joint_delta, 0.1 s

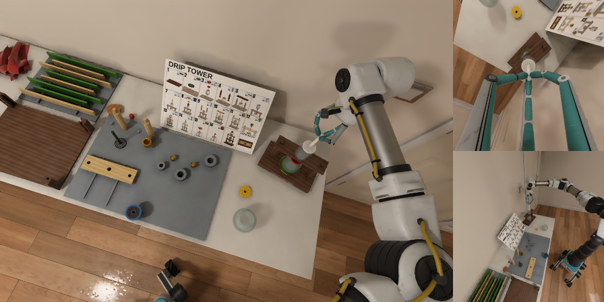R joints 80 110 -78 75 93 -92 23, 159 -869 326, 1 -1 -100, 53 -85 1, 4, tips 0 -7 199, 8 5 199, -7 5 199. Torso joints 449. Base. Camera 171 -365 1001, 20 -33 -92, -68 -72 10

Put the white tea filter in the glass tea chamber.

R499500484501504516499502t500513495i483490492m518490492 B500500500
